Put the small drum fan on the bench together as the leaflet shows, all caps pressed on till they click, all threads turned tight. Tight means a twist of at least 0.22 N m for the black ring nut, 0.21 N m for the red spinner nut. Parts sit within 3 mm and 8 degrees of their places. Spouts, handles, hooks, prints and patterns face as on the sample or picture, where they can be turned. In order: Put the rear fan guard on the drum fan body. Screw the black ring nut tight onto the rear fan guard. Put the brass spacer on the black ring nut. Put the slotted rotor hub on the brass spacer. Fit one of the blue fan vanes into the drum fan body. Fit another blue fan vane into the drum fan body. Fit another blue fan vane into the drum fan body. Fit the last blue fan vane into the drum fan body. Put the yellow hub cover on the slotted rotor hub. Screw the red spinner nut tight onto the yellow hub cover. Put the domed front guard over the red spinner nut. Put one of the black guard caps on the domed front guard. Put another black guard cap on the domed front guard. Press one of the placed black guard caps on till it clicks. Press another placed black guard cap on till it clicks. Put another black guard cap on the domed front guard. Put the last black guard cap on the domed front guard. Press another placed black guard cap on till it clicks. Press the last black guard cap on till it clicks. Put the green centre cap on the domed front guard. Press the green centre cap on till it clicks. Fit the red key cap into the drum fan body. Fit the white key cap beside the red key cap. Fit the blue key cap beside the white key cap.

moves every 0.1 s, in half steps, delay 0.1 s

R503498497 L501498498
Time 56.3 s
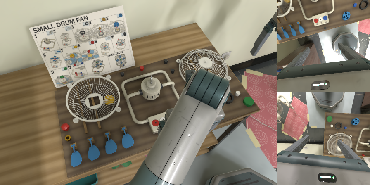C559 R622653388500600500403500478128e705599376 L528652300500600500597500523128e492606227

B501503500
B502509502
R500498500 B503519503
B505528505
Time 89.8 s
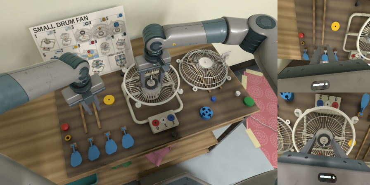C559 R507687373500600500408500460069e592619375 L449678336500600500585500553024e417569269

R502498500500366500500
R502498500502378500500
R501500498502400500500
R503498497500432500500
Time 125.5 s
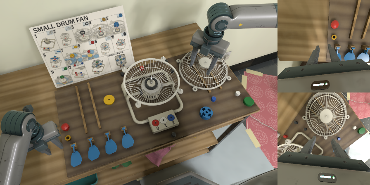C559 R560678386500600500582500443069e645608375 L410702307501600500587500549038e406660226

L543492555e499488560
L528496528e500494533
Le500496515
L504498501
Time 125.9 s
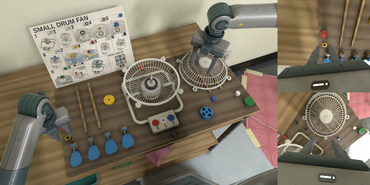C559 R560678386500600500582500443069e645608375 L417701318500600499587501549038e405659238

hold
hold
L501508498
L501520498e499498494
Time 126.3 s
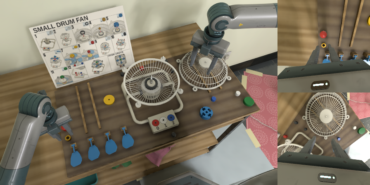C559 R560678386500600500582500443069e645608375 L417701318500600500587500549038e405658238

L501534498e498494490
L501538498e498496492
L502536500
L502528500
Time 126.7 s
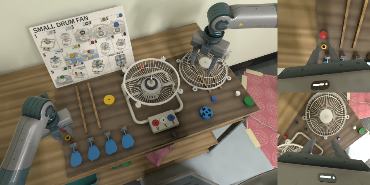C559 R560678386500600500582500443069e645608375 L417707318500600500587500549038e405657236

L502516500
hold
hold
hold
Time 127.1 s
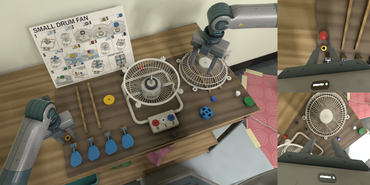C559 R560678386500600500582500443069e645608375 L417710318500600500587500549038e405658236

R504506484498498500500 L502498500500500500462
R508516467497494503500
R515530436491488504500
R521542410487484505500 L503494497
R525554386484478508500 L503482497
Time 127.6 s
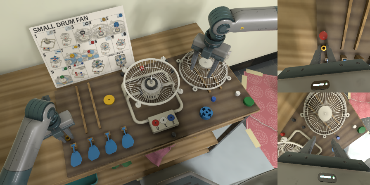C559 R561681381499600498584500445069e647610375 L417710318500600500587500549021e405658236

R528562373482476509500 L506464500
R526560374482476511500e537546491 L526442514e495474528
R525554385484480508500 L550426529e492456551
R521542410487484507500 L582422546e493440578
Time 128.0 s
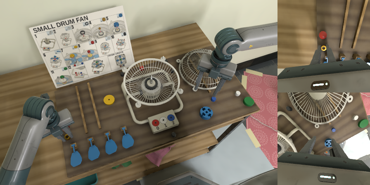C559 R565691361495599488590499457069e654618374 L418705319500600500587500549021e404656237

R515530438491488506500 L603426557e500440597
R508516465 L617432563e507436610
R504506484496498501500 L620434567e514430614
L622436566e524428620
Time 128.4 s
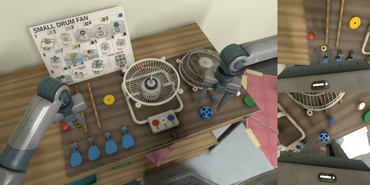C559 R568697349493598482594500465069e657623373 L434693329499600500587501549021e404646252

L622438568e529424616
L622438568e540430618
L622438568e548424616
L622440568e558436617
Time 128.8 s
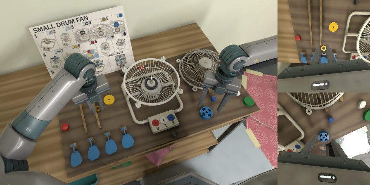C559 R568698348493598480594500465069e657623373 L454682341499600499587501549021e408633273

R501498498 L622442568e568434613
L622444568e577436611
L624448568e587442608
L627456569e592458603
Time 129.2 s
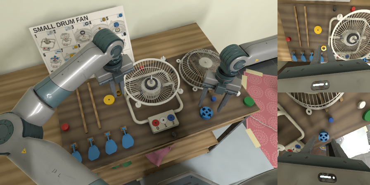C559 R569698348493598480594500465069e657623373 L478671356500600499587501549021e423618298

L627462571
L620478567
L605496558
L574516539
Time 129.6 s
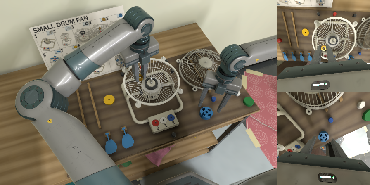C559 R569698348493598480594500465069e657623373 L497666367500600499587501549021e436614312

L540526521
L514522507
hold
hold
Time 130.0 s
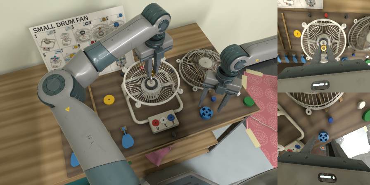C559 R569698348493598480594500465069e657623373 L507669373500600499587501549021e444615318

hold
hold
hold
L497498497
L497500497
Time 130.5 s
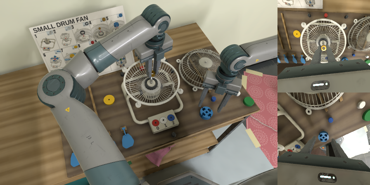C559 R569698348493598480594500465069e657623373 L507670373500600500587500549021e444616318

hold
hold
hold
R499512496
R496526493 L497500497
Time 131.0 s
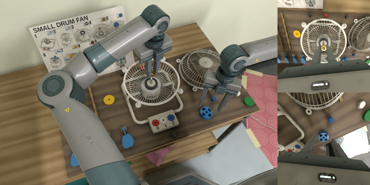C559 R569698348493598480594500465069e657623373 L507670373500600500587500549021e443616318

R495542489 L497510497
R495546487 L497520497
R497544488 L500532498
R498534490 L500536498
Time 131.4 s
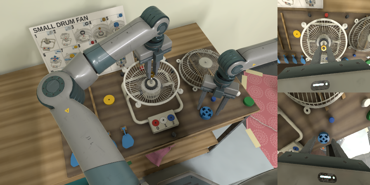C559 R568704347493598480594500465069e656627373 L506671373500600500587500549021e443617318

R499520494 L500538498
L500538498
L500536498
L500532498
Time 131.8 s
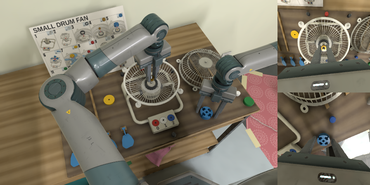C559 R568709346493598480594500465069e655630374 L506678373500600499587500549021e443621318

R500498498 L500526498
L499522496e502508501
hold
L500504498
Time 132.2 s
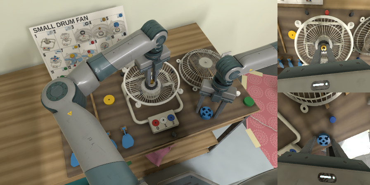C559 R568709346493598480594500465069e655630374 L506684373500600499587500549021e442624318

hold
hold
R500500498500500500460 L500500498500500500513
R500500498500500500460
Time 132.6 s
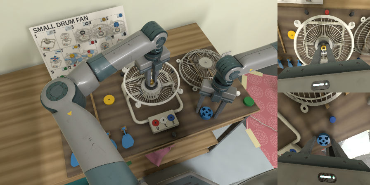C559 R568709346493598480594500465069e655630374 L506684373500600500587500549021e442624318

R500498498500500500460
R500498498500500502490
R500498498500500502490 L500494498
R500498498500500500490 L500480498
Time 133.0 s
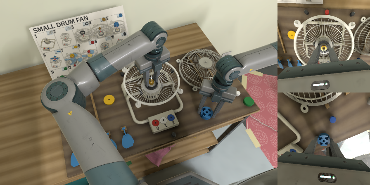C559 R568709346492598480594500465052e655630374 L506685373500600499587500549034e442624318

R500496498 L500460498500502500500
R500482500 L501430496500510500500
R499462504 L501400496498522499500
R490430511500502500500e497456503 L501370496496538499500e515420502
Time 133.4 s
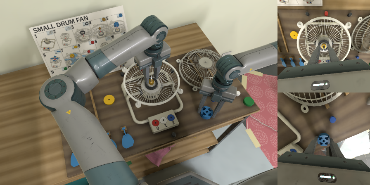C559 R568707346493598480594500465052e655630373 L506677373500600499589500547034e443621318

R480404517500504500500e485440506 L501354496493550498500e522390499
R460380522500508500500e469426510 L500344494493558496500e526366489
R449370525500510500500 L498342490493562496500e528362479
R435364527500512500500 L487344483494568493500e525366469
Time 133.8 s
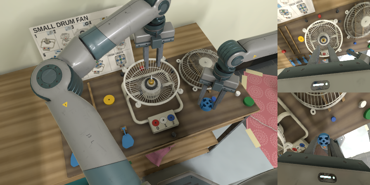C559 R564691350492598481592500462052e653620374 L507652373501600495598500518034e445603318

R425368529500512500500 L475348473494572491500e518374458
R409382533502514500500 L449366453491578490500e496390441
R393402541502514500500 L426386434491582488500e475406426
R376434548500514500500 L401418416493582487500e449430412
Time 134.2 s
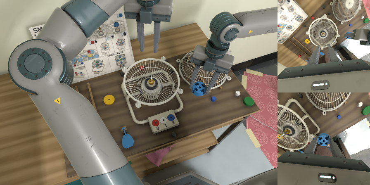C559 R550668355491598481589500455052e642607376 L501626367503599490596494474034e448580310

R365464552500514500500 L388446406495578487500e432452402
R357486556500514502500 L380472400495572487500e419478401
R358496558502514501500 L380488398495568487500e419490399
R369506553502512501500 L379496396495564487500e421502398
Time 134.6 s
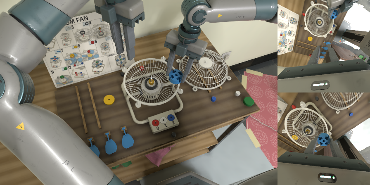C559 R526662364490598481585499448052e621601377 L482617351506599485574486434034e437570292

R386516547502512501500 L381498396495562487500e429504396
R423528532 L381496396495562487500e439506396
R459536518 L382496398495562487500e447504394
R488528509 L384498399496564484500e453506394
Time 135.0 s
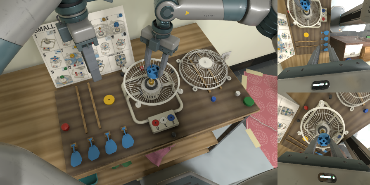C559 R507665371489598482582499443052e600603375 L461617333508598480542479412034e424570272

L386504401496564484500e455518402
R502504501 L387524403496570483500e454534408
L392548405497576478500e449558422
L408580420496580476500e450576438
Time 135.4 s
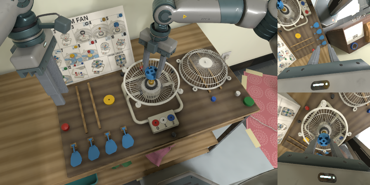C559 R506668372488598483582500442052e599605375 L440620315509596475502475403034e415573253

L426608436496580474500e451590454
L454632458496576476500e461590475
L475642473498572476500e468584489
L492650485500566475500e476576502
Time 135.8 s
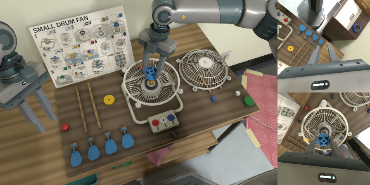C559 R506668372488598483582500442052e599605375 L428640304511594469453477415034e407588243

L498652492500562475500e482566509
L503654495500558475500
L503650497500558475500
L503642497500554477500
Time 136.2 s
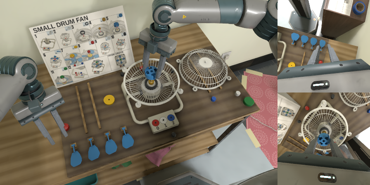C559 R506668372488598483582500442052e599605376 L427667303513592464422487439034e403600243

L503628497503548479500
L503600497502538483500
L503568497503526487500
L502536500502514493500
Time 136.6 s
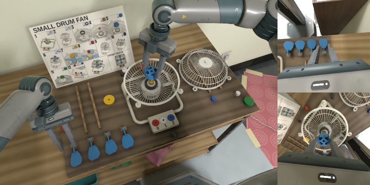C559 R506668372488598483582500442052e599605376 L427689302514591460407498463034e402610247

L502512500501506498500
L502500500
hold
hold
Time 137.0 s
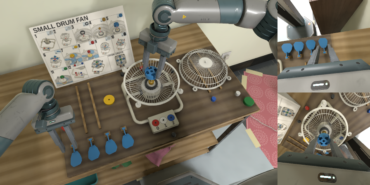C559 R506668372488598483582500442052e599605375 L427692303514591460406500467034e402612248

hold
hold
R503498497 L504496499
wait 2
R504498499
L504498499
hold
L504500499500500500482
R504500499500502500500 L502510501
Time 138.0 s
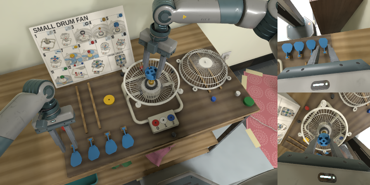C559 R506668372488598483582500442052e599605376 L428692303514591460406500467034e402612248

R504502501500504500500 L503526503
R504512501 L503542503
R502524501 L502550501
R502534500 L502544500
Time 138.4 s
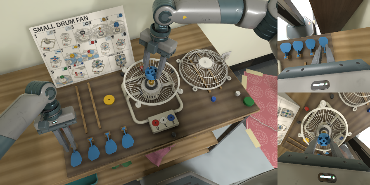C559 R506669373488598483581500441052e600605376 L428696303514591460406500467016e402614249

R501538498 L502536500e501510512
R501536498 L501520498e502500510
R503532497 Le501496506
R504528499
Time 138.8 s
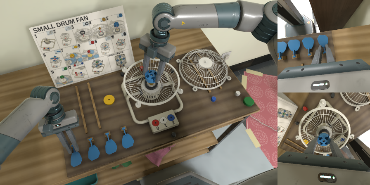C559 R506675373488598483581500441052e599609376 L428703303514590460406500467016e402616251

R504522499
hold
R504506499
hold
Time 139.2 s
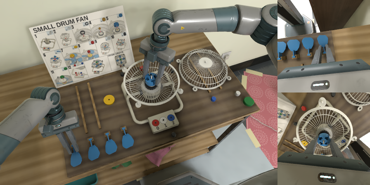C559 R506680372488598483581500441052e600612377 L428703303514591460406500467016e402615251

hold
R504498499502500500512 L502498500500502500484
hold
R502498500
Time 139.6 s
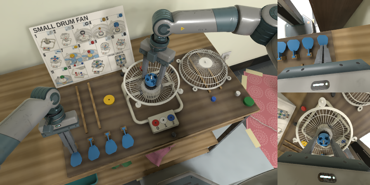C559 R506680373488598483581500441064e600612377 L428703303514591460405500467003e402615251

hold
R501490498
R501474498
R511456503 L504490499
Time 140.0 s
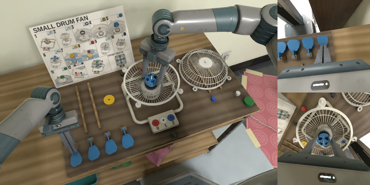C559 R506679373488598483581500441064e599611377 L428703303514591460405500468003e402615251

R528444512 L504478499
R558450527503502497500 L504462501
R598470544507504494500 L509448502
R627492561509504494500 L526436514
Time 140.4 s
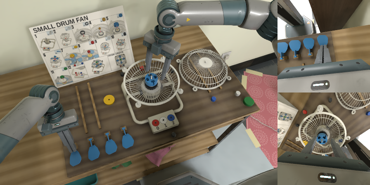C559 R512671376489598485580500441064e603607377 L428699303514591460405500468003e402615250

R645512569509504494500 L553424532
R648524570508504492500 L582418554e521460567
R648532570510504491500 L602418569e531454591
R643534569510506491500 L614422575e540452603
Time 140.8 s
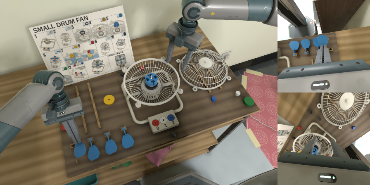C559 R536673388492599491579500438064e623606378 L437687310513591460405500468002e403610255

R643536569510506491500 L619426579500498498500e550450609
R638538566508504492500 L623430578e559452611
R631538560508504492500 L626436582e565458612
R610532551508504492500 L626444584e574462615
